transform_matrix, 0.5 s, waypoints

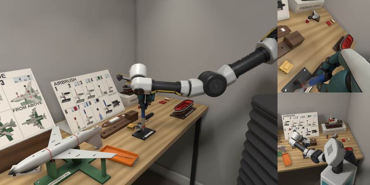R 570 -311 155, 0 0 -100, -41 -91 0, 9, tips 14 34 124, 24 58 125, 7 59 125, -10 43 56, -22 42 51. Base. Camera 641 625 538, -5 -95 -31, -100 5 0
matrix: 0.910 -0.414 0.004 0.570 -0.414 -0.910 0.001 -0.311 0.003 -0.003 -1.000 0.155; gripper: 0.009; thumb: 0.014 0.034 0.124; index: 0.024 0.058 0.125; middle: 0.007 0.059 0.125; ring: -0.010 0.043 0.056; little: -0.022 0.042 0.051
base: 0.000 0.000 0.000

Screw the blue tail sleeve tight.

matrix: 0.794 -0.608 0.002 0.570 -0.608 -0.794 0.002 -0.312 0.001 -0.003 -1.000 0.154; gripper: 0.000; thumb: 0.017 0.050 0.118; index: 0.023 0.052 0.123; middle: 0.006 0.049 0.121; ring: -0.010 0.042 0.056; little: -0.021 0.041 0.051
